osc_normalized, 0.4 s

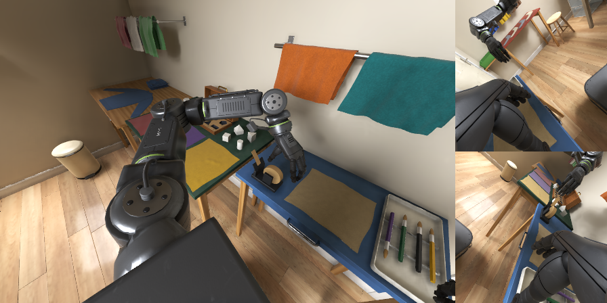R 441 -191 963, 1 0 -100, 0 100 0, 81, tips 13 -10 103, 18 89 104, 3 90 105, -11 90 102, -24 88 86. L 418 229 1002, 0 0 -100, 0 100 0, 81, tips 13 10 103, 18 -89 104, 3 -90 105, -11 -90 102, -24 -88 86. Base. Head 55 42. Camera 98 68 1359, 43 61 -67, 82 -58 0

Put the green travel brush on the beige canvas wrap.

[0.010, 0.003, -0.004, 0.000, 0.000, 0.000, -1.00, 0.000, 0.000, 0.000, 0.000, 0.000, 0.000, 0.000, 0.000, 0.000, 0.000, 0.000, 0.000, 0.000, 0.000, 0.000, 0.010, 0.003, -0.005, 0.000, 0.000, 0.000, -1.00, 0.000, 0.000, 0.000, 0.000, 0.000, 0.000, 0.000, 0.000, 0.000, 0.000, 0.000, 0.000, 0.000, 0.000, 0.000, 0.564, 0.107, 0.133, 0.000, 0.000]
